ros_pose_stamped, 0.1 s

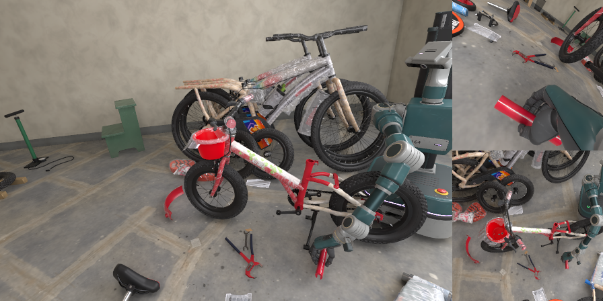R 627 -225 53, 11 3 -99, 22 -97 0, 25, tips 15 26 124, 21 66 125, 4 67 125, -13 66 122, -27 65 110. Camera 1400 -2 918, -68 -62 -40, -64 76 -9
pose: {position: {x: 0.6265, y: -0.2246, z: 0.0528}, orientation: {x: -0.992, y: -0.112, z: -0.056, w: 0.009}}
gripper: {position: 0.0254}
thumb: {thumb_x: 0.0146, thumb_y: 0.0265, thumb_z: 0.1244}
index: {index_x: 0.0211, index_y: 0.0665, index_z: 0.1253}
middle: {middle_x: 0.0039, middle_y: 0.0673, middle_z: 0.1250}
ring: {ring_x: -0.0127, ring_y: 0.0661, ring_z: 0.1217}
little: {little_x: -0.0274, little_y: 0.0646, little_z: 0.1097}

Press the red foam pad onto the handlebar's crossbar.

pose: {position: {x: 0.6267, y: -0.2247, z: 0.0780}, orientation: {x: -0.992, y: -0.113, z: -0.056, w: 0.009}}
gripper: {position: 0.0236}
thumb: {thumb_x: 0.0146, thumb_y: 0.0275, thumb_z: 0.1244}
index: {index_x: 0.0211, index_y: 0.0653, index_z: 0.1255}
middle: {middle_x: 0.0038, middle_y: 0.0676, middle_z: 0.1250}
ring: {ring_x: -0.0124, ring_y: 0.0654, ring_z: 0.1213}
little: {little_x: -0.0273, little_y: 0.0644, little_z: 0.1097}
